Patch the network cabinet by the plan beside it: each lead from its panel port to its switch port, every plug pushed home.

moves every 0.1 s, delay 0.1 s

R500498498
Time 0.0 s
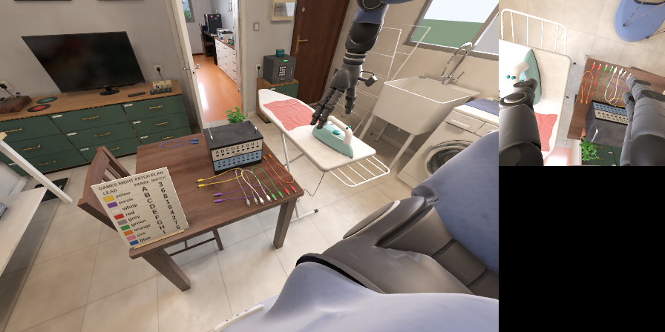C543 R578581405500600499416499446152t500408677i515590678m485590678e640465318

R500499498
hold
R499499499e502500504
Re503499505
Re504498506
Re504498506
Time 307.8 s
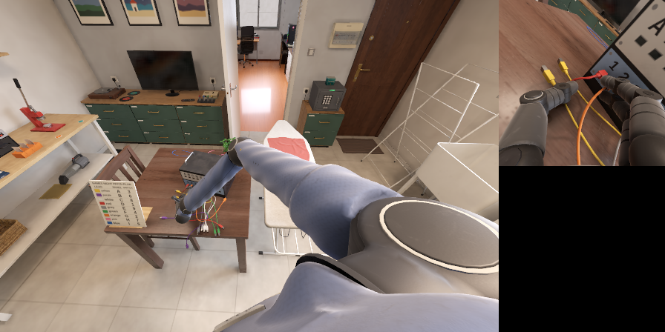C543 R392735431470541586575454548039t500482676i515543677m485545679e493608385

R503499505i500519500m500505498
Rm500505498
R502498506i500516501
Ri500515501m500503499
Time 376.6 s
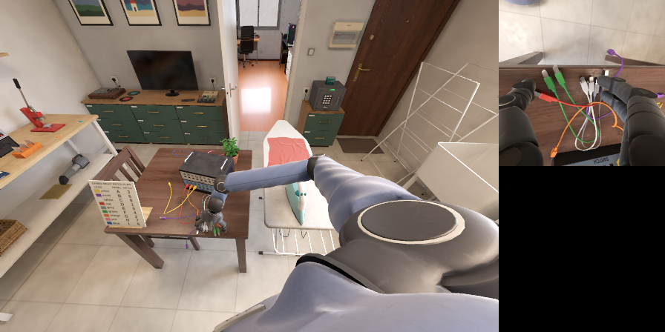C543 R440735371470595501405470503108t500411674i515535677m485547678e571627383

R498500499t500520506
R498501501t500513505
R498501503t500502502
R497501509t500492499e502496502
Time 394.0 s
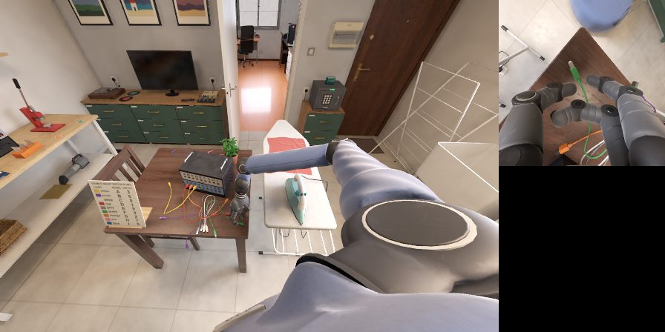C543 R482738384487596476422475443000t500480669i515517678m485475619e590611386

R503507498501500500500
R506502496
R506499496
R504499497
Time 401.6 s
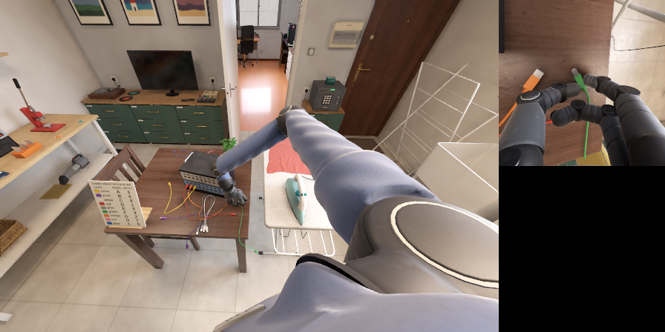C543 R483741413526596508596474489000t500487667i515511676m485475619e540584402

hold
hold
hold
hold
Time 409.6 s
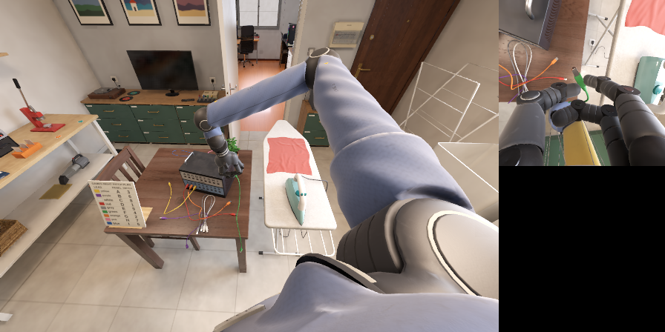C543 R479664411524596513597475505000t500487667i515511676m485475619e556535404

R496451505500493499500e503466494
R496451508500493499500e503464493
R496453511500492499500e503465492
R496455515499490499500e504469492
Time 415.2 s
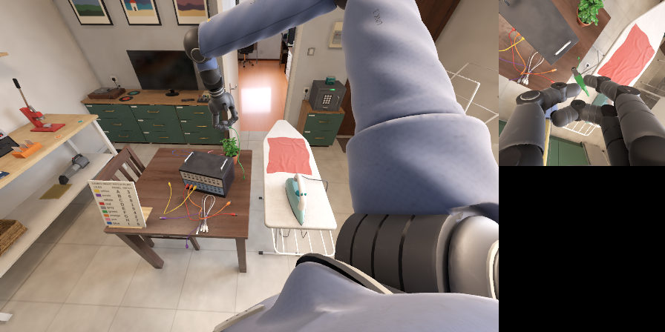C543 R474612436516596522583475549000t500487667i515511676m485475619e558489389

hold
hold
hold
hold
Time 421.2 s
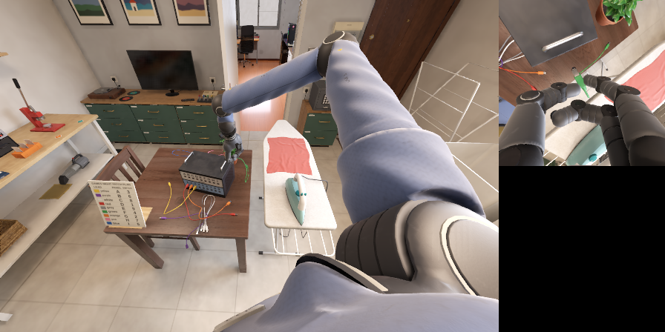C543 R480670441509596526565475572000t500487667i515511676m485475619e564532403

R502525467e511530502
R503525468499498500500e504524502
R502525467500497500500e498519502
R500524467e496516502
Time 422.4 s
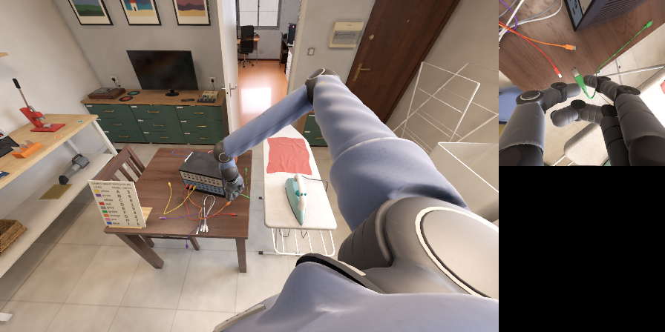C543 R481703401507596526561475575000t500487667i515511676m485475619e560560405

R494526469500503500500e483526500
R492527469500503500500e477525499
R491527470500504500500
R489527472500505501500
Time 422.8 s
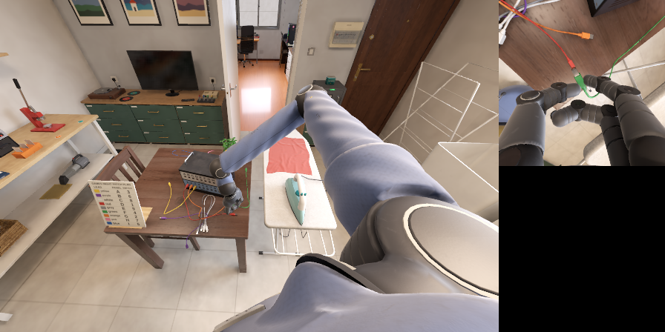C543 R479715388509596526564475573000t500487667i515511676m485475619e550571405

R486528475500509501500
R481526479500514500500
R476524484500519500500
R473522490500523500500e460523492
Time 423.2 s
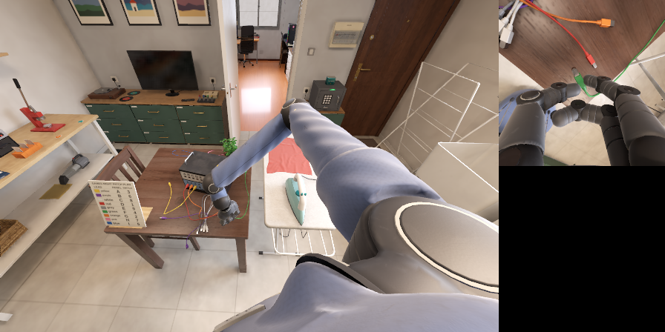C543 R472727379512596524575475561000t500487667i515511676m485475619e536583403

R473521497500527500500e461515493
R474518503500527500500
R480518506500522500500
R485516508500514501500
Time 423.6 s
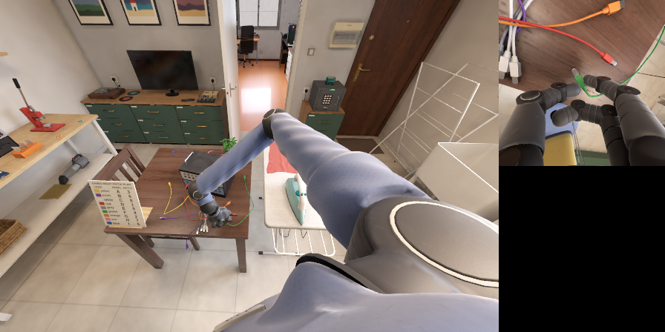C543 R462736379521596517592475529000t500487667i515511676m485475619e522590399

R492511507500508501500
R495505504
R497501501501501500500
hold
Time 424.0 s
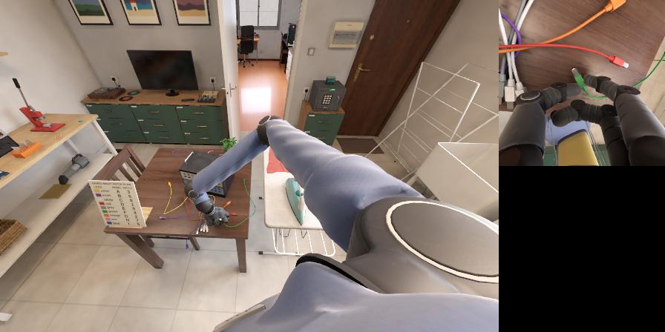C543 R459741382522596515595475519000t500487667i515511676m485475619e520593398

hold
hold
hold
hold
R501498500
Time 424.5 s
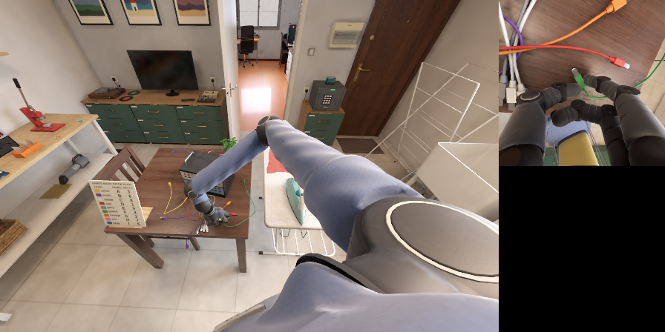C543 R459741382522596516595475519000t500487667i515511676m485475619e520593398

hold
hold
R499499499
hold
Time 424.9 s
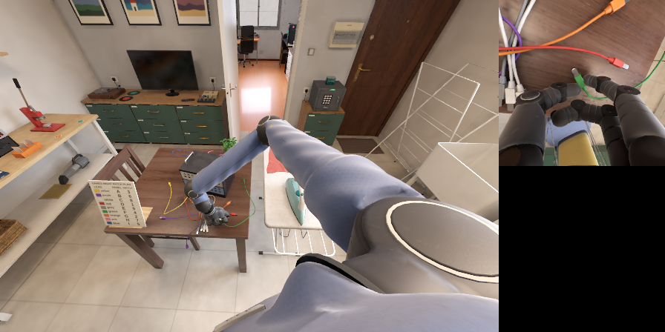C543 R459741382522596516595475519000t500487667i515511676m485475619e520593398

hold
R500499499500501500500
R499500500
hold
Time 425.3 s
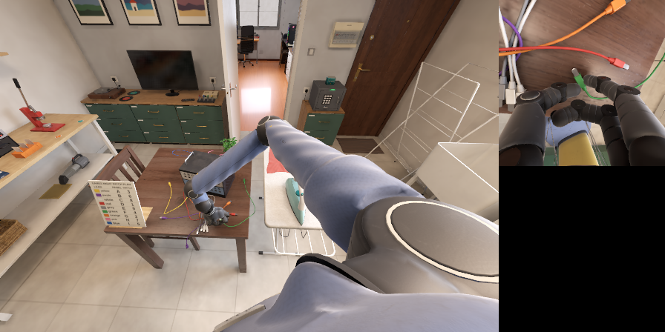C543 R459741382523596515595475518000t500487667i515511676m485475619e520593398

hold
hold
Rt500484503i500509500
Rt500487501
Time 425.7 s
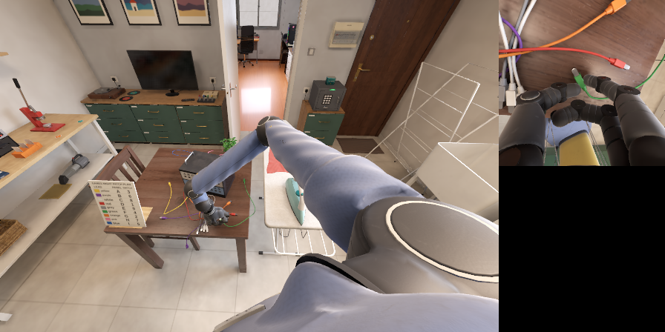C543 R459741382523596515595475518000t500485667i515511676m485475619e520593398

Rt500490499i500509499
Rt500489499i500509501
Rt500493500i500504502
Rt500498501i500501502
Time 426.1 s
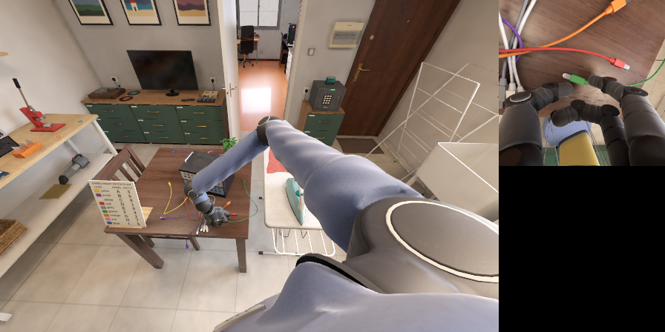C543 R459741382523596515595475518005t500470667i515522676m485475619e520593398

Rt500503500
Rt500508499
Rt500509497
Rt500502501
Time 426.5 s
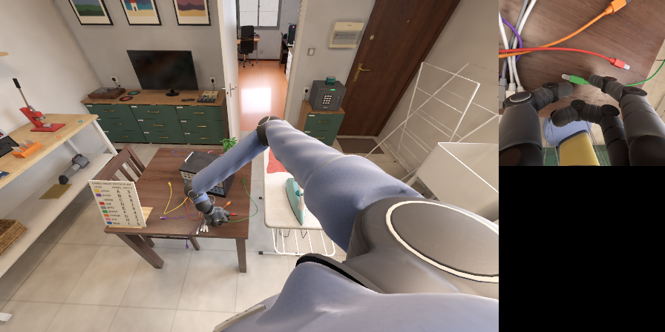C543 R459741382523596515595475518000t500477666i515521677m485475619e520593398

Rt500497502i500499501
Rt500495503
R500497498t500496502
R500488498t500497500
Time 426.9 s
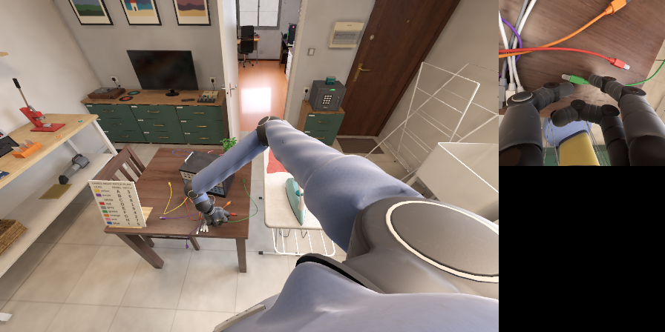C543 R459741382523596515595475518001t500474669i515521678m485475619e520593398

R500478499
R500473500t500499500
R500475498
R499484498t500500501
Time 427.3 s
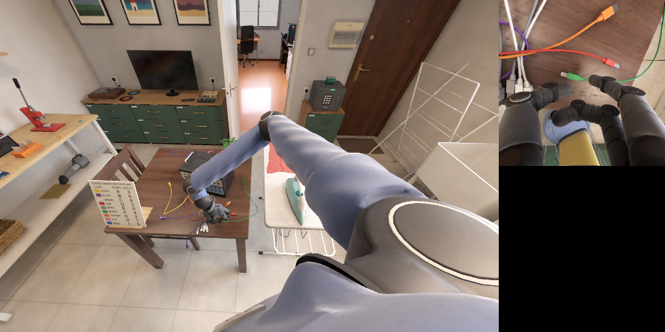C543 R459732382522596515595475518003t500472669i515520678m485475619e522587400

R499492499
hold
hold
hold
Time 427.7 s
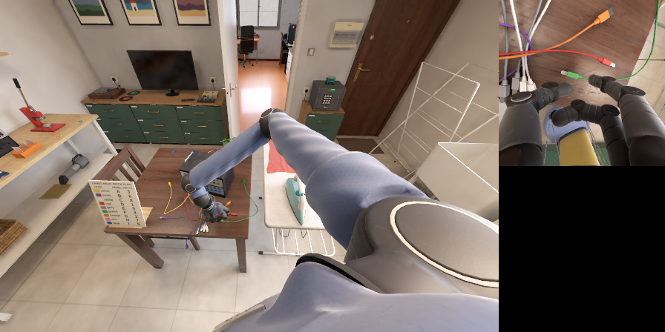C543 R459730382523596515595475518003t500472669i515520678m485475619e522586400

R500498499
R500498500 B499500500
R499499501 B498501500
R499499502 B497502500
R499498503 B496502500
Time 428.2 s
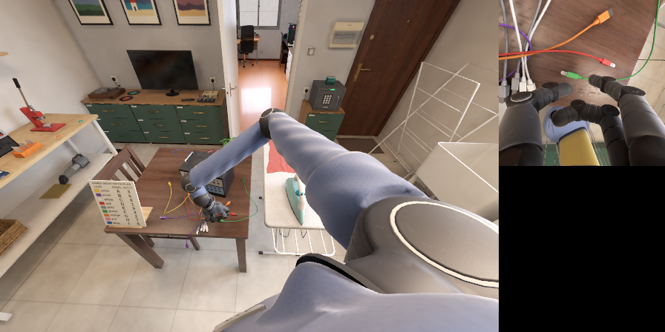C543 R458730383523596515595475518003t500472669i515520678m485475619e522586400

R499498504 B495502500
R499499505 B494502500
R499499506 B493503500
R499498507 B493503500
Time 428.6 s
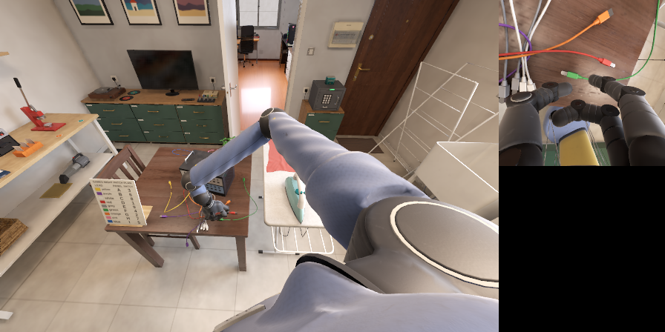C543 R458730386523596515595475518003t500472669i515520678m485475619e522586400

R499498507 B492503500
R498499508 B491504500
R498499508 B491504500
R498498509 B491504499
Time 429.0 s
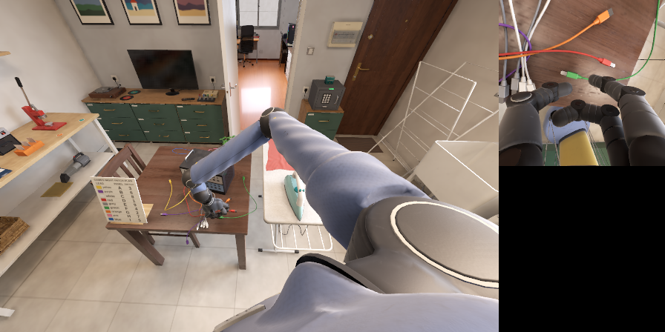C543 R457730390523596515595475518003t500472669i515520678m485475619e522585401

R499498509 B490504500
R499498510 B490505500
R498498510 B490505500
R498498509 B490504500
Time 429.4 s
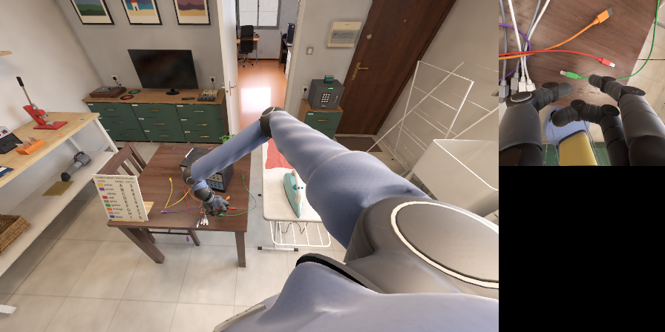C543 R457730394523596515595475518003t500472669i515520678m485475619e523585401

R498499508e498498500 B490504500
R498499509 B490504500
R498498509 B491504500
R498498508 B491504500
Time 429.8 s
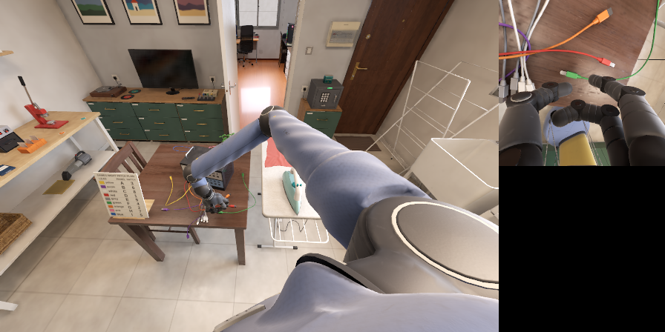C543 R456730398523596515595475518003t500472669i515520678m485475619e522584401

R498498508 B492504500
R498499507 B492503500
R499498506 B493503499
R500499505 B494503500
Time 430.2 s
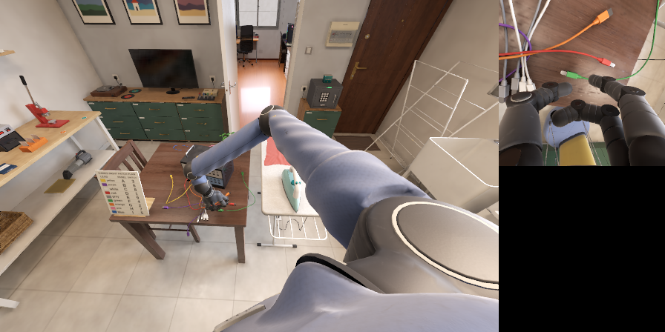C543 R455730402523596515595475518003t500472669i515520678m485475619e522584401

R499498504 B495502500
R498499503 B496502500
R499498502 B497502500
R500498501
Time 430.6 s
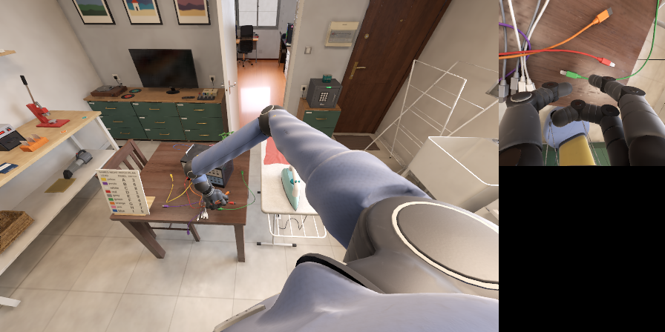C543 R455730404523596515595475518003t500472669i515520678m485475619e522583401

B498500500
R500499499
hold
hold
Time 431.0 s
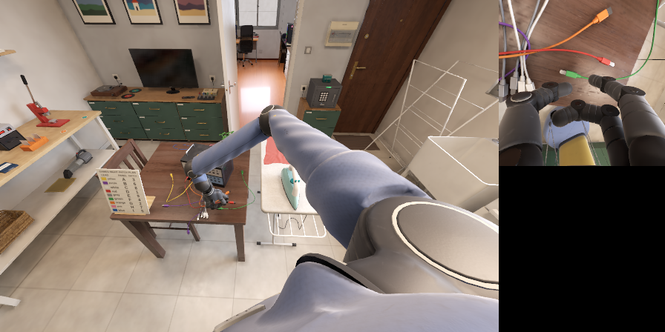C543 R455730404522596515595475518003t500472669i515520678m485475619e522583401

hold
hold
hold
hold
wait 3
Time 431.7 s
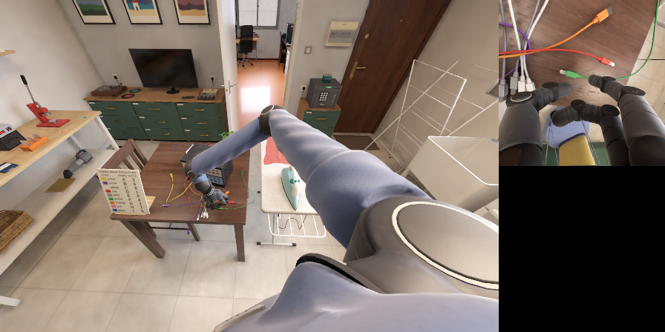C543 R455730404522596515595475518003t500472669i515520678m485475619e522583401

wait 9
R501496499498496509500e529490506
R503493500496492519500e563485510
R506492501495490524500
R506495500496489525500
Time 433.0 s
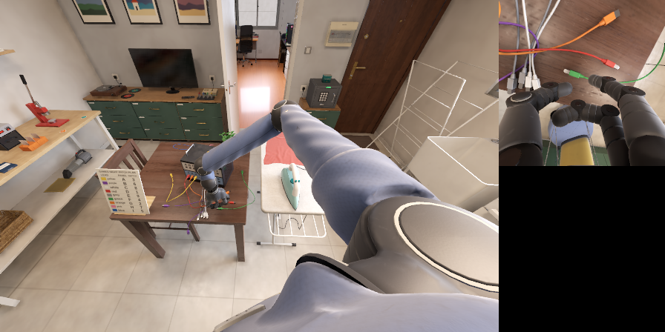C543 R456729404501599512596496528003t500472669i515520678m485475619e543579404

R504496500498488526500
R503497500500487527500
R504498500503485527500
R504498499508484526500
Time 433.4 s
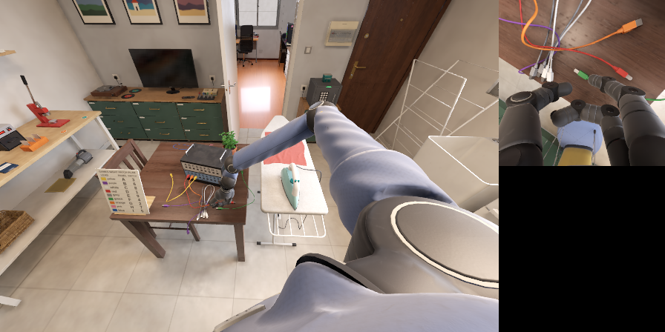C543 R455728404465593508585528545003t500472669i515520678m485475619e573581400

R505499499514485523500
R505500499519487520500e544517482
R505500499523492516500
R505500498527497512500
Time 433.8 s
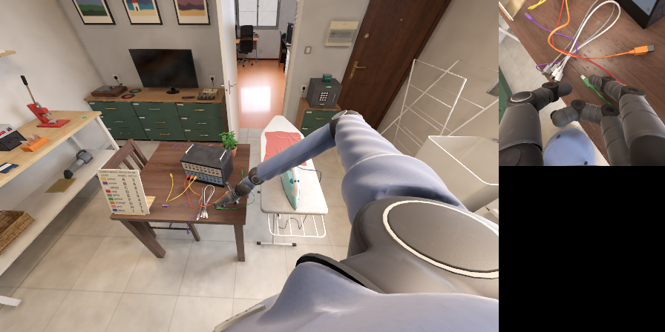C543 R456728405439577520565534567003t500472669i515520678m485475619e591588394

R507504499523500508500e511526488
R509512500513501504500e497516496
R506513501506501502500e492507501
R503508499e493503502
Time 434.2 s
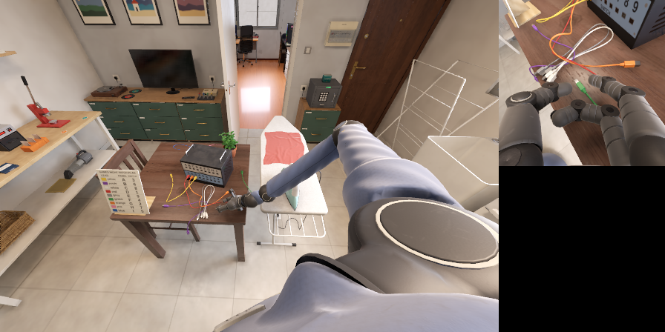C543 R459731406435567535564523574003t500472669i515520678m485475619e591594392

R502502499
hold
hold
hold
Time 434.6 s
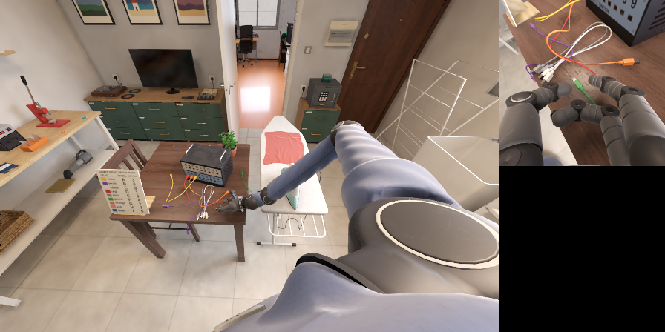C543 R459732406434566536564523574003t500472669i515520678m485475619e591594392

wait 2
R499499499
hold
R499499498
hold
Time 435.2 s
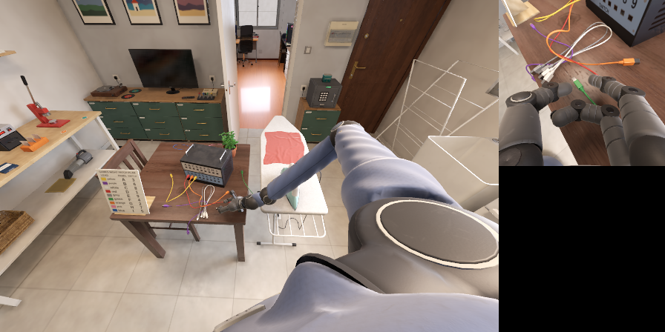C543 R459732406434566536564523574003t500472669i515520678m485475619e591594392

hold
Rt500504500i500498500
Rt500508499i500496500
hold
hold
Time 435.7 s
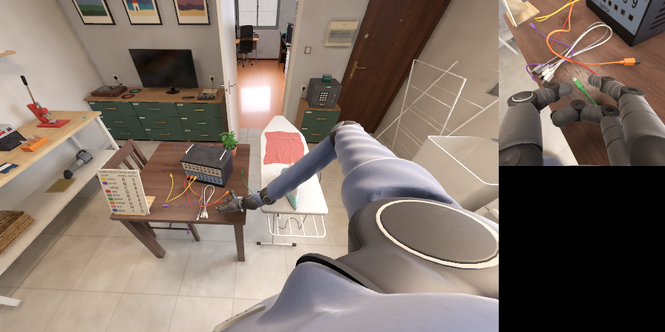C543 R459732406434566536564523574000t500477669i515518678m485475619e591595392

hold
hold
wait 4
R492511499501498500500
R485523499501497500500
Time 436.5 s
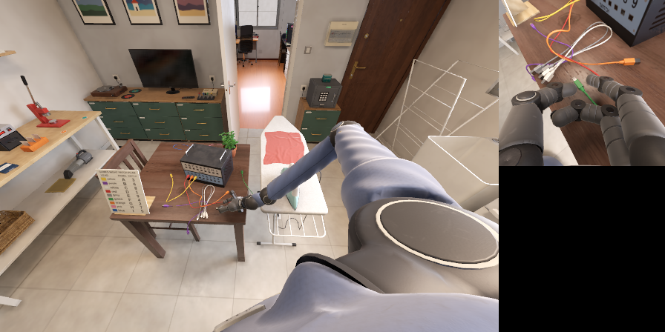C543 R458734406434566536563523574000t500480668i515517678m485475619e589596392

R487523498e479515502
R495514499
R497506499
R496501499
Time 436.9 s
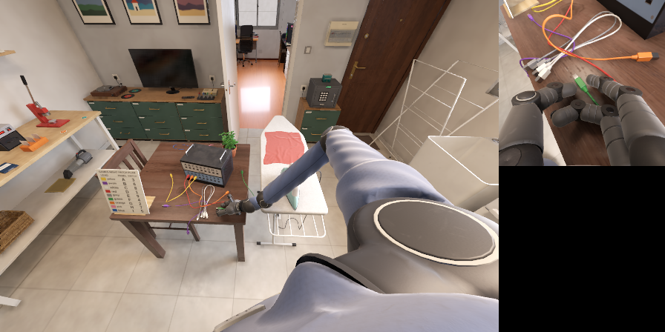C543 R455742405433566535562523575000t500480668i515516678m485475619e583601392

R494498499
R494499499
R495499499
R497499499
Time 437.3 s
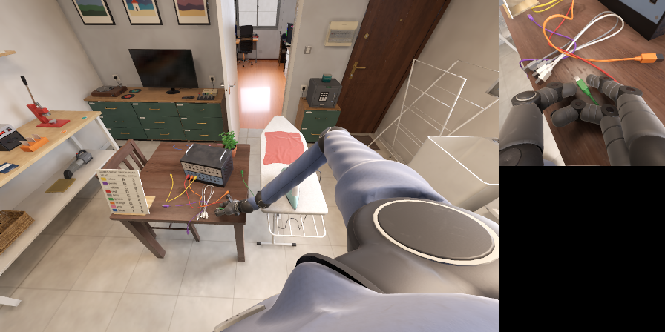C543 R452742406433566535562523575000t500480668i515516678m485475619e581601393

hold
hold
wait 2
R500501499500499500500
R500503499500498500500
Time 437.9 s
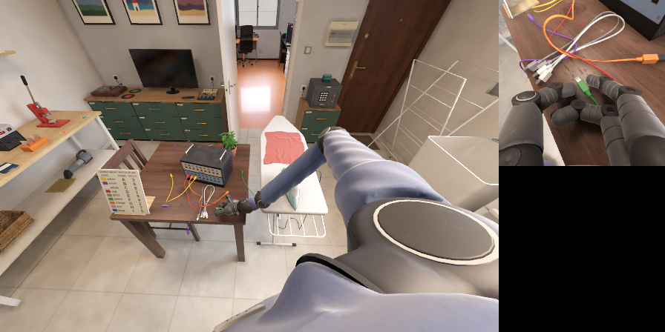C543 R452742406433566534561523576000t500480668i515516678m485475619e581601393

hold
hold
hold
R500500499
hold
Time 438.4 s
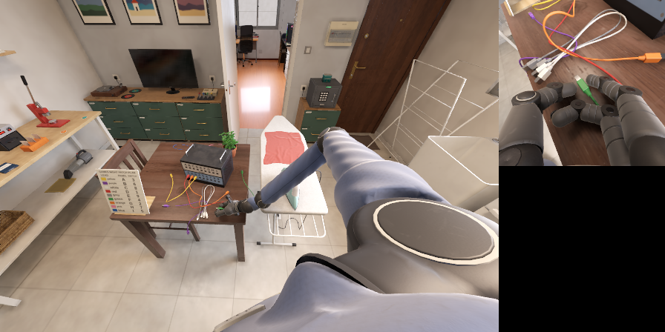C543 R452743406433566534560523576000t500480668i515516678m485475619e581602393

hold
R500501499i500501500
Ri500502500
R500501498
Rt500502497i500503501
Rt500500497i500503502
Rt500500497i500504502
Rt500507500i500498502
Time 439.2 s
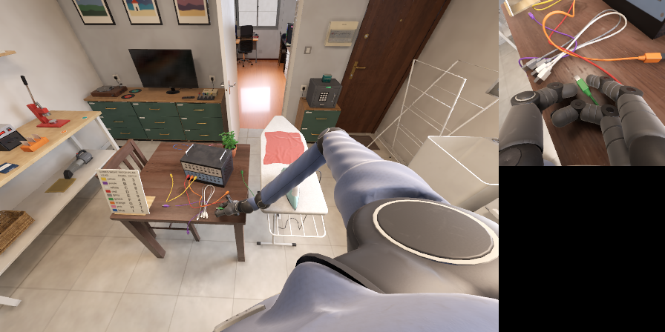C543 R452743406433566534560523576000t500481665i515516678m485475619e580602393

Rt500507502i500482492
hold
R499501499t500503502
Rt500506500
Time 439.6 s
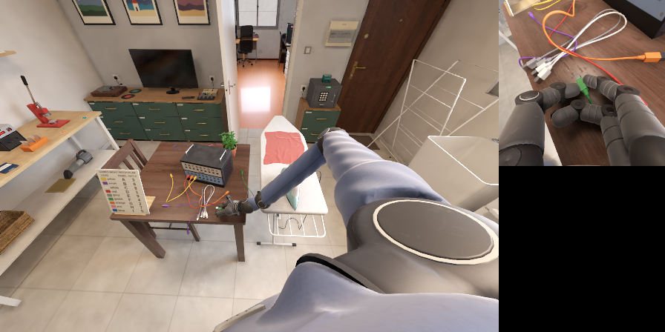C543 R452743406433566534560523576000t500486667i515510676m485475619e581602393

Rt500509497
Rt500511495i500487494
Rt500511494
Rt500511494
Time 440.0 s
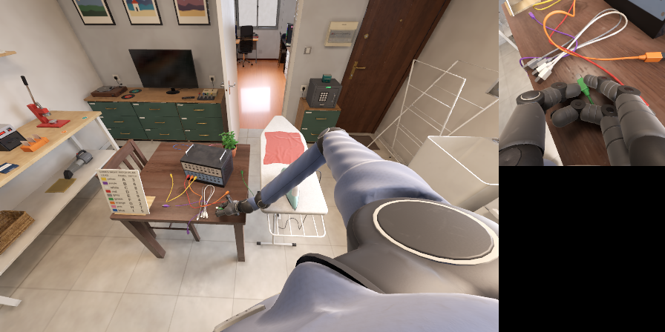C543 R452743406433566533560523576000t500487666i515512676m485475619e580602393

Rt500511494
Rt500512494
hold
hold
R498497501498500500500
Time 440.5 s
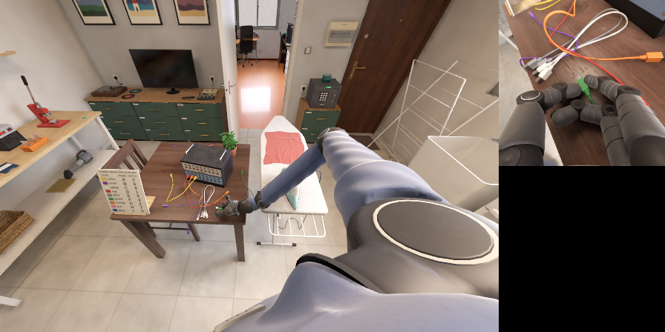C543 R452743406433566533560523576000t500488666i515512676m485475619e580602393

R496491501495499500500
R491479501490498500500
R487468501485498500500t500510494
R480461501483501501500t500509494e499471509
